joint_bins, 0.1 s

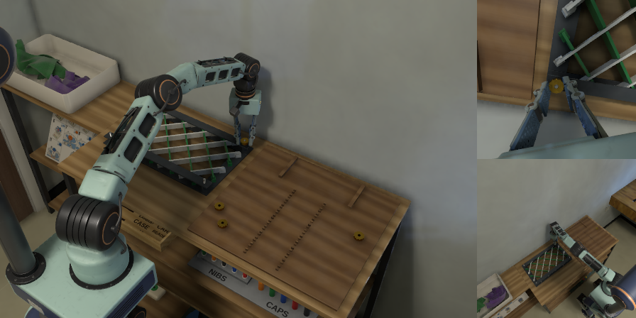R joints -16 68 -33 47 32 72 -34, 706 36 55, 0 0 -100, -42 91 0, 28. Torso joints 331. Base. Camera -387 -668 1147, 61 41 -67, 55 -83 0

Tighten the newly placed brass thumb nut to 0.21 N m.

126 128 125 129 131 128 155 0 128 128 128 128
